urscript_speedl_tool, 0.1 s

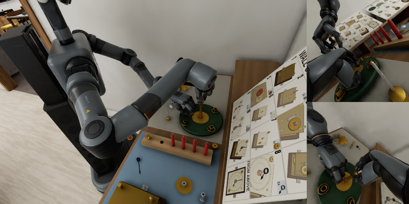R 143 494 542, -1 100 1, 42 0 91, 14, tips 17 31 123, 25 60 124, 6 62 124, -14 43 56. L 96 594 547, 41 82 -40, -60 57 56, 2, tips 17 -34 107, 25 -61 109, 6 -44 75, -13 -40 67. Base. Camera 629, -9 66 75, 99 14 0

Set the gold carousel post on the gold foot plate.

speedl(in_tool([0.000, 0.000, 0.000, -0.05, -0.03, 1.31]), a=5) # right
rq_move(254) # right
set_thumb([0.000, 0.000, 0.000]) # right
set_index([0.000, 0.000, 0.000]) # right
set_middle([0.000, 0.000, 0.000]) # right
set_ring([0.000, 0.000, 0.000]) # right
speedl(in_tool([0.000, 0.000, 0.000, 0.00, 0.00, 0.00]), a=5) # left
rq_move(241) # left
set_thumb([0.000, 0.000, 0.000]) # left
set_index([0.000, 0.000, 0.000]) # left
set_middle([0.000, 0.000, 0.000]) # left
set_ring([0.000, 0.000, 0.000]) # left
set_base([0.000, 0.000, 0.00])
